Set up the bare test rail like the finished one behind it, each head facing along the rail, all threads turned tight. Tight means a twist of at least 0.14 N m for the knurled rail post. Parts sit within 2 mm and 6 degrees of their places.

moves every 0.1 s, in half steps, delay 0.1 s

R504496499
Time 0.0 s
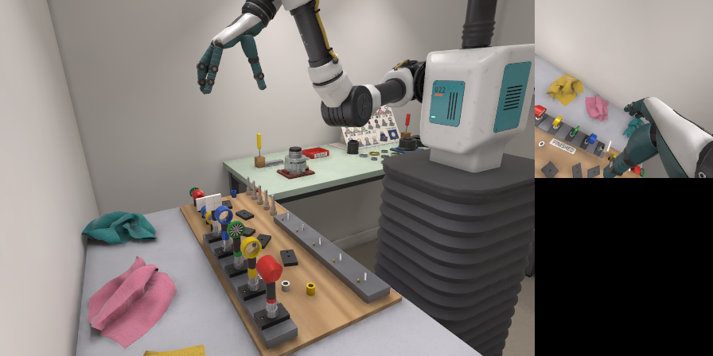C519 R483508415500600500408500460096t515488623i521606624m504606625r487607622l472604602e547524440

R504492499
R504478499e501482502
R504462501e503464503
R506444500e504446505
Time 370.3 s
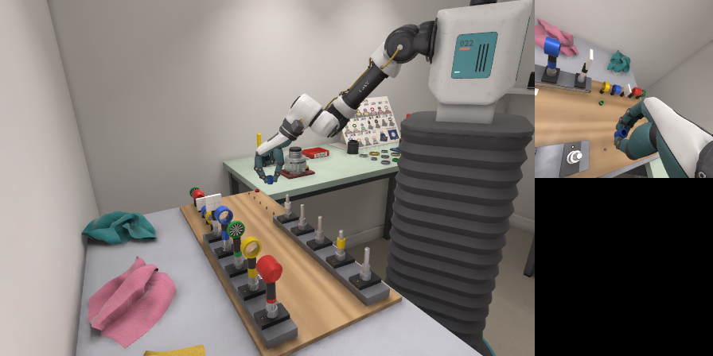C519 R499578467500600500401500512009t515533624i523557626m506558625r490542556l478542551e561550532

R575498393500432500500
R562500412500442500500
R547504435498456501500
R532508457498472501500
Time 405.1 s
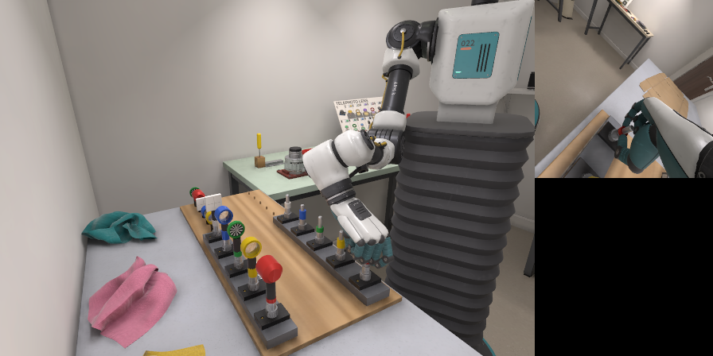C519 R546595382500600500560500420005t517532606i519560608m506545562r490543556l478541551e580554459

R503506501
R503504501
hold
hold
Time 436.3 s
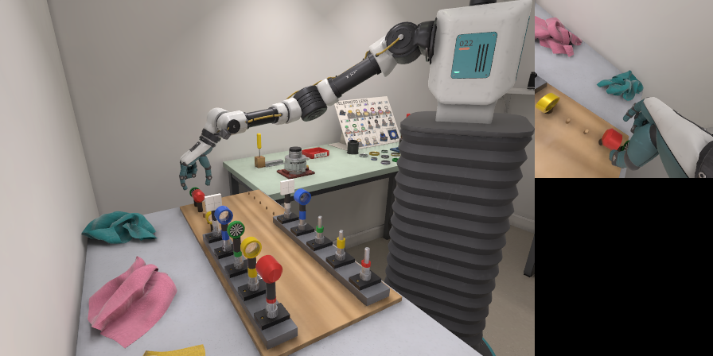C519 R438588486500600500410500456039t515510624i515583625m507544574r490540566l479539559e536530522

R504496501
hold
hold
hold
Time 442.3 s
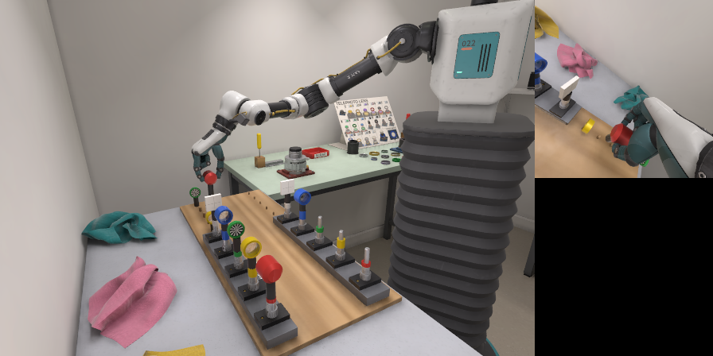C519 R456574464501600500411501455020t515521624i515569625m507545563r490543556l478542551e542528526

B476543540
B479539536
B484529527
B490517516
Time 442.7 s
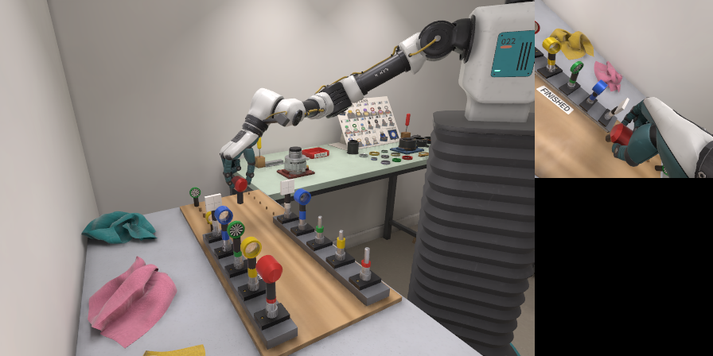C519 R481572442499600501416500446020t515521624i515569625m507545563r490543556l478542551e556528514

hold
hold
hold
hold
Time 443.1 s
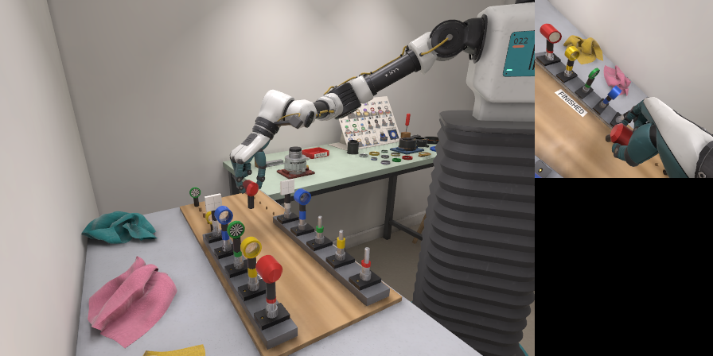C519 R485573438500600500417500444020t515521624i515569625m507545563r490543556l478542551e560528511

hold
hold
hold
Rt502516497
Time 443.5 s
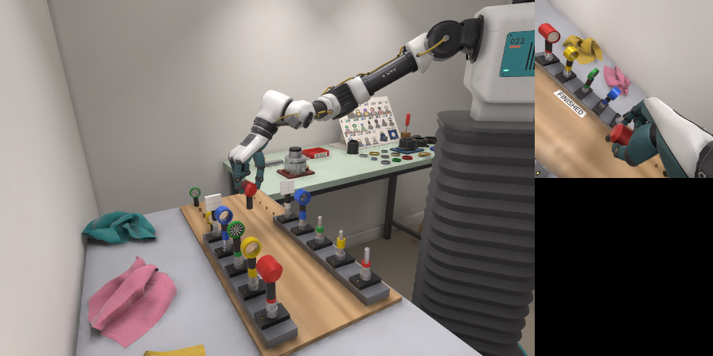C519 R485573438500600501418500443020t515521624i515569625m507545563r490543556l478542551e560528512

hold
R500498500
R504494499
R511486494
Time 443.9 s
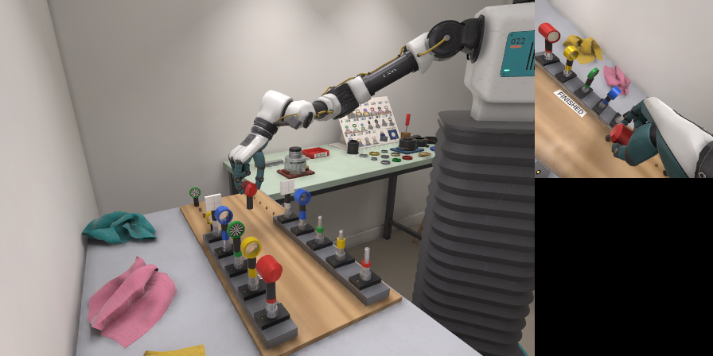C519 R485573438500600501417500443020t515521624i515569625m507545563r490543556l478542551e560528512

R521476486
R535472473500502500500
R550472457500504500500
R569480437500504500500
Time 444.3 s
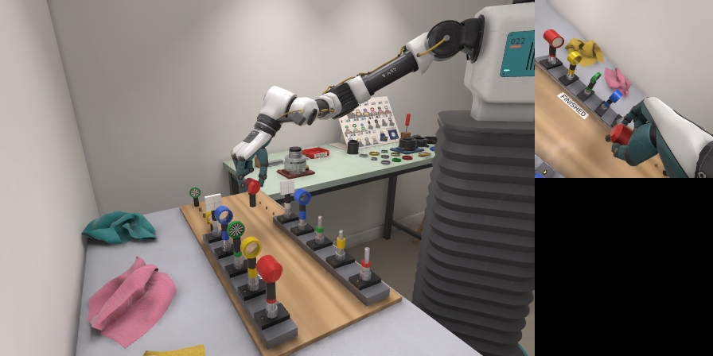C519 R488570435500600501417500444020t515521624i515569625m507545563r490543556l478542551e560528512

R585486423500506500500
R597492413500506500500
R598494410500506500500
R602496409500506500500
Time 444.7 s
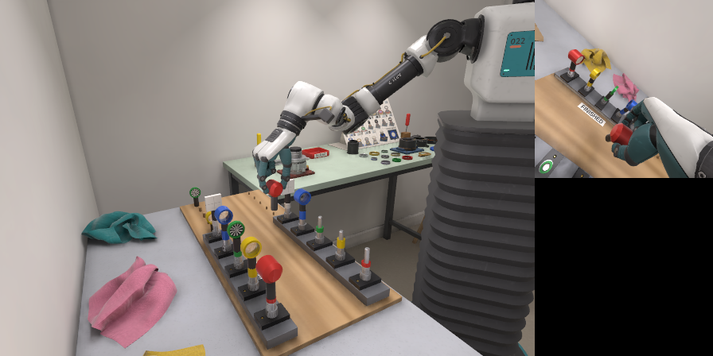C519 R503568422500600500415500447020t515521624i515569625m507545563r490543556l478542551e567541500

R603498408500506500500
R603498408500506500500
R602498409500506500500
R595496415500506500500
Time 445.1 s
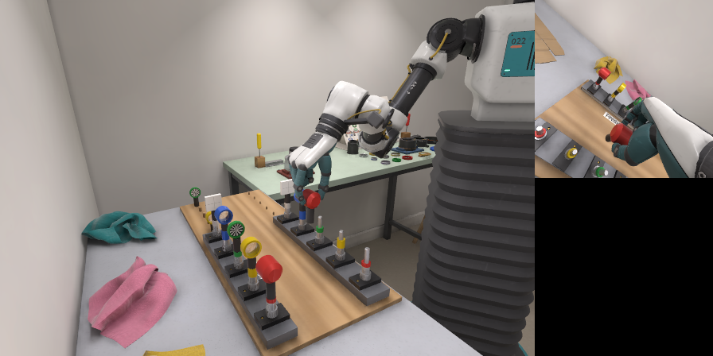C519 R524568403500600500413500451020t516521624i515569625m507545563r490543556l478542551e585554476

R588496424500506500500
R575496435500506500500
R557498452
R538502470
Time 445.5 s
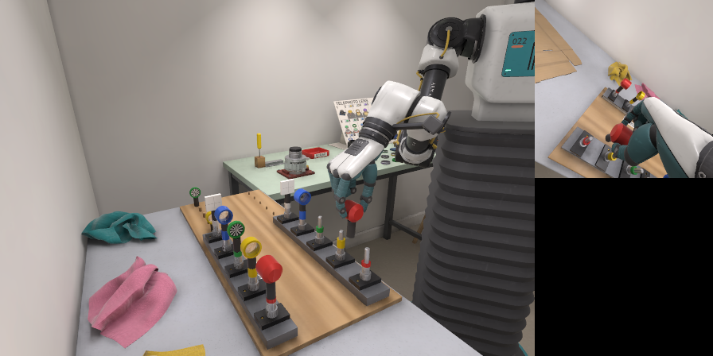C519 R541568387500600500411500455020t516521624i515569625m507545563r490543556l478542551e603556457

R522506484
R510506492
hold
hold
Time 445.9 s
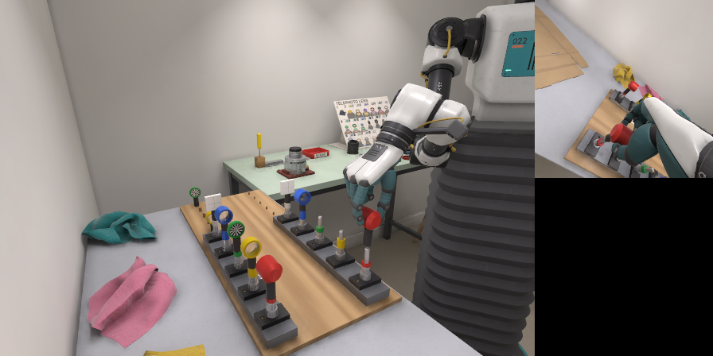C519 R546569383500600500411500455020t516521624i515569625m507545563r490543556l478542551e608555453

R504496501
hold
R504496501500502500500
hold
hold
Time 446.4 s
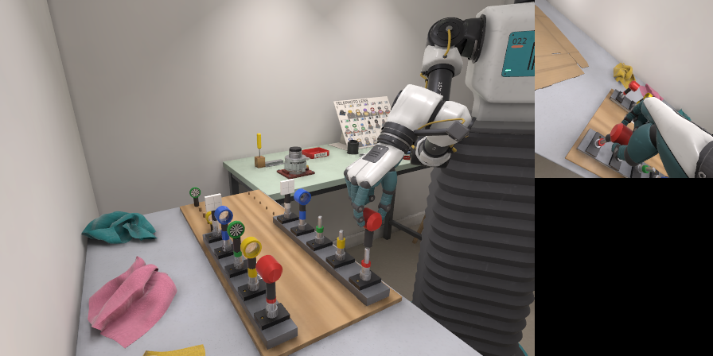C519 R546569382500600500410500455020t516521624i515569625m507545563r490543556l478542551e608555453

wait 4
R503498503
R504502505500498500500
R504506505
R504506505
R503504503
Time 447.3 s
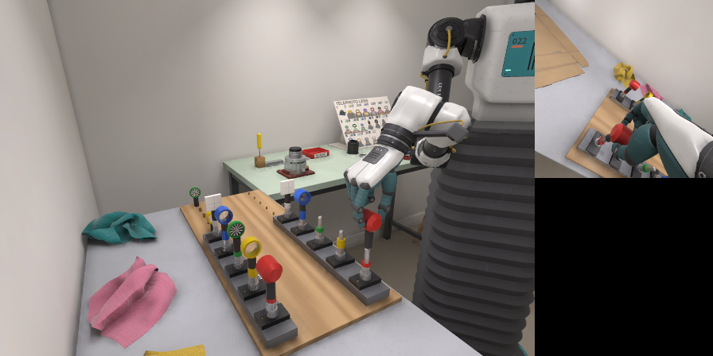C519 R546570383500600500411500455020t516521624i515569625m507545563r490543556l478542551e609556454

R503504501
R503506501
R503508501
R503508501
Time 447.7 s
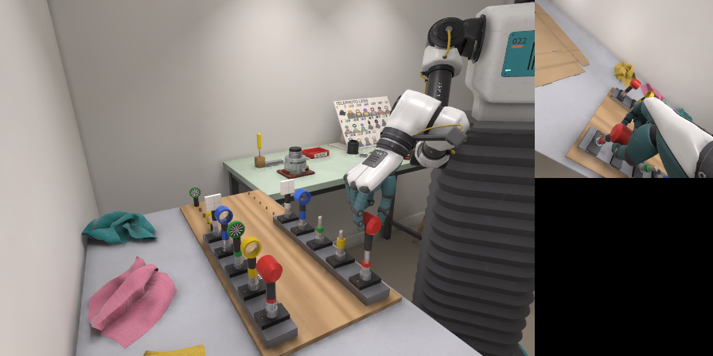C519 R546572383500600500411500455020t516521624i515569625m507545563r490543556l478542551e609556455

R503508501
R503508501
R503508501
R503508501
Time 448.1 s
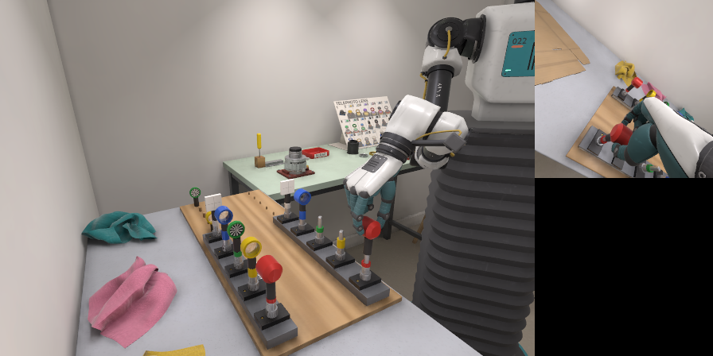C519 R546574383500600500411500455020t516521624i515569625m507545563r490543556l478542551e609557455

R503510501
R503510501
R503510501t500515497
R503508501
